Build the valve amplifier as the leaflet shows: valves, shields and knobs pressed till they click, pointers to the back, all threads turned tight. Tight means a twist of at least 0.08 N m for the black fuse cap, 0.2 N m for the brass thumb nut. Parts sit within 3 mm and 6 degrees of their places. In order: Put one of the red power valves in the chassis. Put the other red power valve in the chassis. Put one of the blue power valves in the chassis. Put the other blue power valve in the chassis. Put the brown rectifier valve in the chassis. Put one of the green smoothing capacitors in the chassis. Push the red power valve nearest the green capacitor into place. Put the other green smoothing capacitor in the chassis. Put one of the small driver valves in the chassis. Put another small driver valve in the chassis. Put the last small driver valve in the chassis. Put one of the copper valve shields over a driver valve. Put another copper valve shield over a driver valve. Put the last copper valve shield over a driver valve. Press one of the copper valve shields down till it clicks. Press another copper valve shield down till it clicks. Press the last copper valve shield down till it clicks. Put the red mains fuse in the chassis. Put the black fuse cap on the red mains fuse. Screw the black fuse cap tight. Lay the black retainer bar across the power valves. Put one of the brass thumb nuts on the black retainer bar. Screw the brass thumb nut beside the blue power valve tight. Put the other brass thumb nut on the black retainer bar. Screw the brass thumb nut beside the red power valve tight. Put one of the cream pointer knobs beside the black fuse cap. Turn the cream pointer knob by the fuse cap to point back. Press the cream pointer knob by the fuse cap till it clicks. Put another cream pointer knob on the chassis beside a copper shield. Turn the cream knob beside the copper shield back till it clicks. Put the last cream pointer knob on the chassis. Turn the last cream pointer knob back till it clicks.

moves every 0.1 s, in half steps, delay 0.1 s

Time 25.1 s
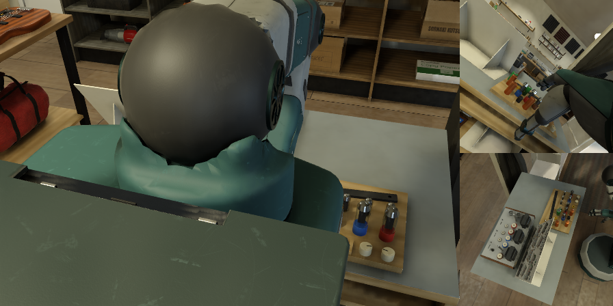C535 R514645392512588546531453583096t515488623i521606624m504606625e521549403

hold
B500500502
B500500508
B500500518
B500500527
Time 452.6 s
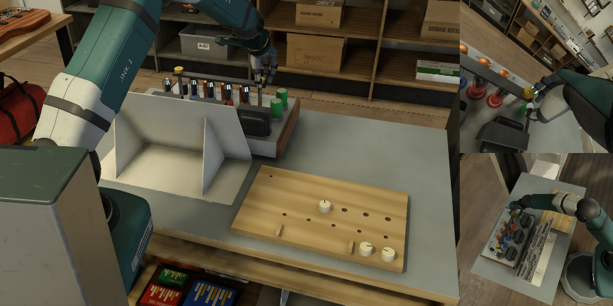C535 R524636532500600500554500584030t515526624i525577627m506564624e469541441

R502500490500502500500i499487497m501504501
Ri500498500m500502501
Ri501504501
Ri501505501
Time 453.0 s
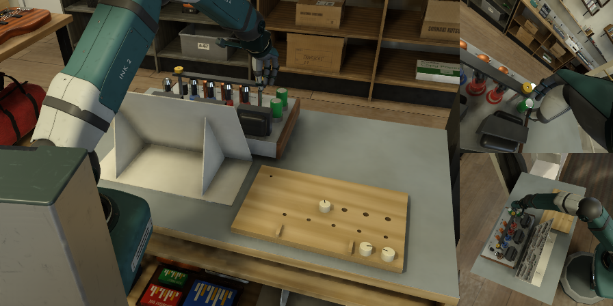C535 R525636530500600500555500584026t515525624i523564624m506568625e470540440

R504500500
R510500502
R503500508
R482498514500496500500
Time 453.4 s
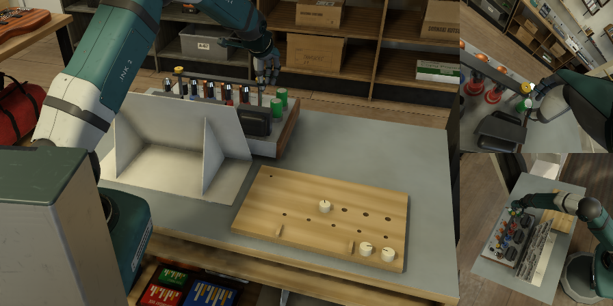C535 R526636531501600500555500584028t515525624i524568625m506569625e470540440

R471500515500494500500
R472500513i501501501
R469500514500496500500
R471500511
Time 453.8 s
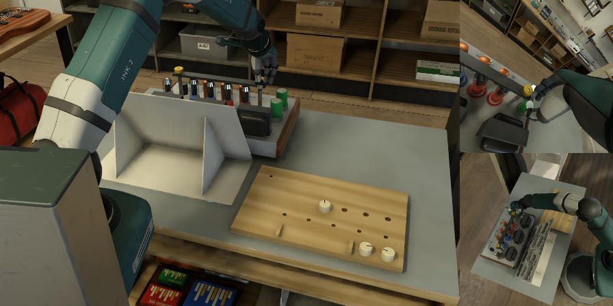C535 R524636532500600500554500584028t515525624i521568625m506569625e469540441

R471502511i504500500
R471502511i505499500
R470502508498494499500
R468502507i506497499
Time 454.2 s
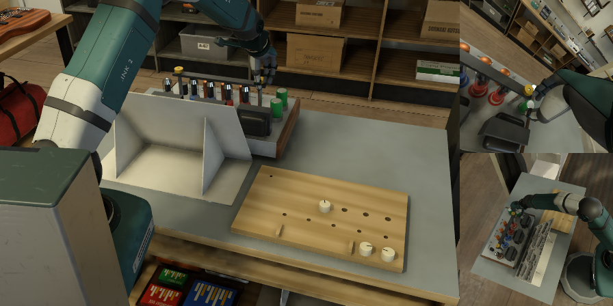C535 R523636531500600501554499584030t515525624i520571626m506569625e469539440

R468502507i506495499
Ri506493499
R470502512i506491499
Ri506490498
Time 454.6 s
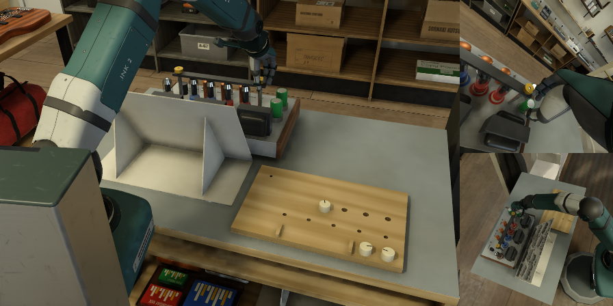C535 R523636530500600501554499584031t515525624i521574626m506569625e469539440

Ri506489498
R468502512i505488498
R464502510i504487498
R461502508i504486497
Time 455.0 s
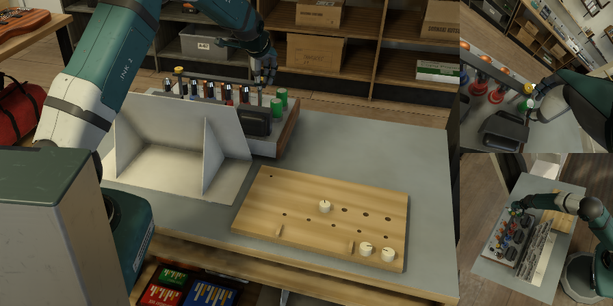C535 R524636530500600501554499584031t515525624i523574626m506569625e469539440

R460502506i504485497
R460502506i503483496
R459502507i503482496
R460502510
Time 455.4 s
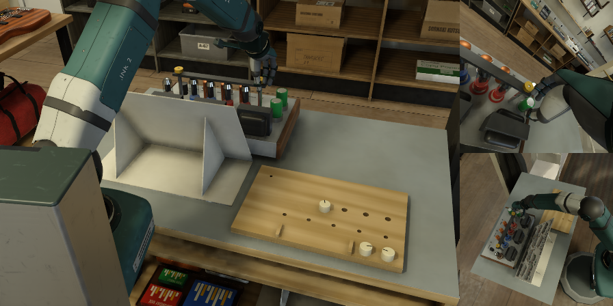C535 R523636529500600501554499584031t515525624i524574626m506569625e468538439

R460502510497494501500i502481495
R468502507497496501500i501480495
R481502502498498499500i501479495
R496502500498498499500i500479495
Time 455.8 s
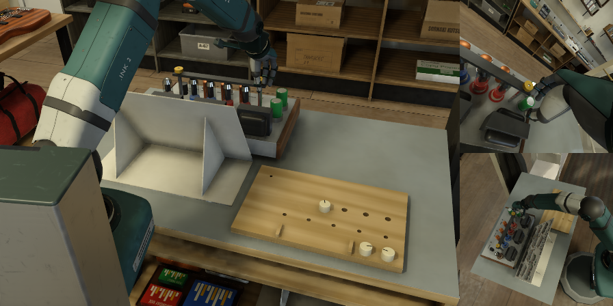C535 R523636529500600501555499583030t515525624i526571626m506569625e468538439

R514498502498500499500i499497499
R529500505500502500500i500511503
R522502510500502500500i500513504
R496500518500498500500i499509502
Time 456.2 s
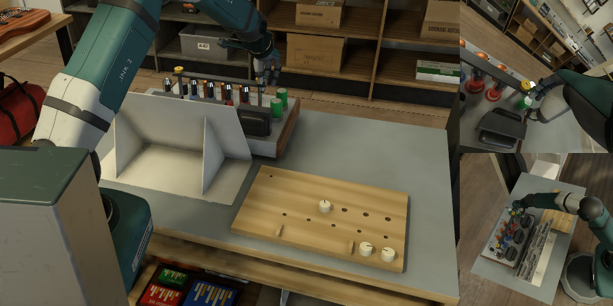C535 R526636529500600500556500583025t515525624i526562624m506569625e470539439

R471500524500494500500i498504501
R463500523500492500500
R463500518500492500500
R461500517
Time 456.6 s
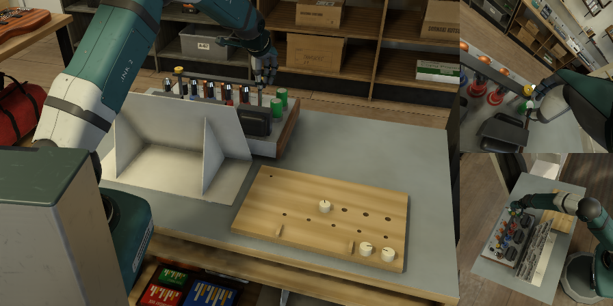C535 R524636532500600500553500585028t515525624i521568625m506569625e469540441

R464500516i503501500
R465500514i505500500
R463500514498494499500i506499500
R464500512i507497499
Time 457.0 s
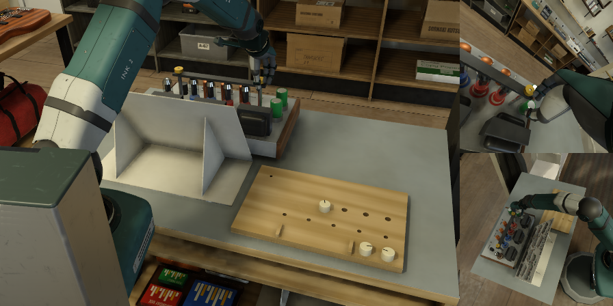C535 R523636531500600500554500584030t515525624i519571626m506569625e469540441

R462502511i507495499
R460502510
R458500509i507492499
R458502509i507489499
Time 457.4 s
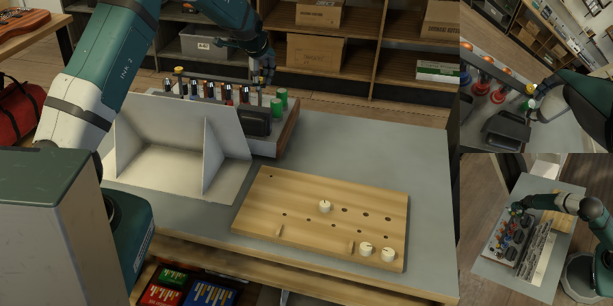C535 R522636530500600500553500585032t515525624i520576626m506569625e468539440

R458502509i507487498
R456502508i507484497
R456502508i506482497
R456502510i506479496
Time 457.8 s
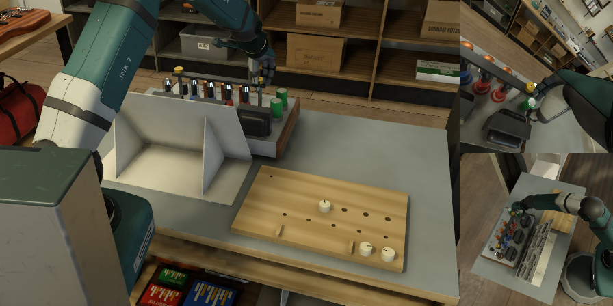C535 R522636529500600500554500584034t515525624i521579626m506569625e468538439

R457502511i505477496
R457502511498492499500i504475495
R455502512i502474494
Ri501472493
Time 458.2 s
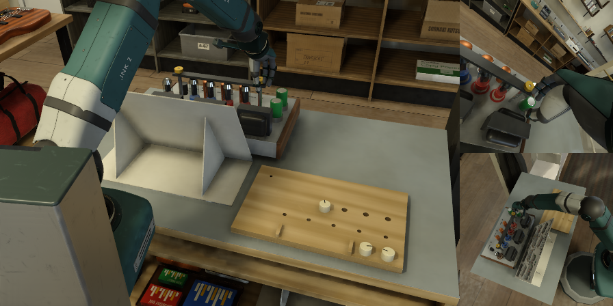C535 R523636529500600501554499584033t515525624i524578626m506569625e468537439

R461502508498494499500i500471493
R478502499498496499500i500470492
R498500499498500499500i499485495
R533498500498504499500i500511504
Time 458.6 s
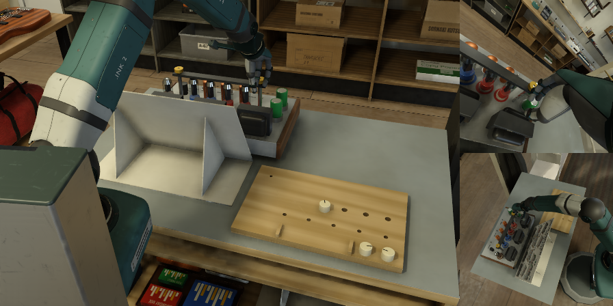C535 R520636528501600500554499584019t515525624i525550620m506569625e467537439

R538502500i500517506
R518500499500502500500i499515504
hold
hold
